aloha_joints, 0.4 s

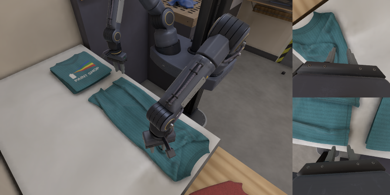R joints 6 30 -7 121 -24 30 -4, 372 -255 96, -2 8 -100, 21 -97 -9, 36. L joints -2 56 -9 68 -15 58 -117, 599 237 110, -1 0 -100, 85 -53 -1, 36. Torso joints 571. Base. Camera 850 405 756, -48 -45 -75, -68 73 0
[-0.028, 0.970, -0.152, 1.178, -0.268, 1.007, -2.039, 0.32, 0.109, 0.525, -0.126, 2.105, -0.420, 0.515, -0.062, 0.33, 0.571, 0.000, 0.000, 0.000]

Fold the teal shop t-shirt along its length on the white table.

[-0.009, 0.974, -0.139, 1.169, -0.278, 1.000, -2.093, 0.32, 0.101, 0.522, -0.169, 2.148, -0.371, 0.444, 0.058, 0.33, 0.571, 0.000, 0.000, 0.000]
